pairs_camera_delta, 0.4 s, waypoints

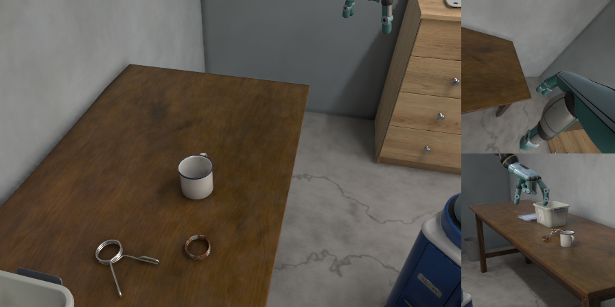R 342 -340 986, 1 75 66, -52 -55 65, 107, tips 18 -7 148, 28 116 150, 7 119 149, -12 48 78, -25 46 71. Camera 741, -1 -75 -66

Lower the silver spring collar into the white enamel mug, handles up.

position x=-73 y=+49 z=-50 rotation rx=+1.1 ry=-6.0 rz=-5.5 grip=-32 thumb thumb_x=+0 thumb_y=+17 thumb_z=+0 index index_x=+0 index_y=-17 index_z=+0 middle middle_x=+0 middle_y=-18 middle_z=+0 ring ring_x=+0 ring_y=+0 ring_z=+1 little little_x=+0 little_y=+0 little_z=+0
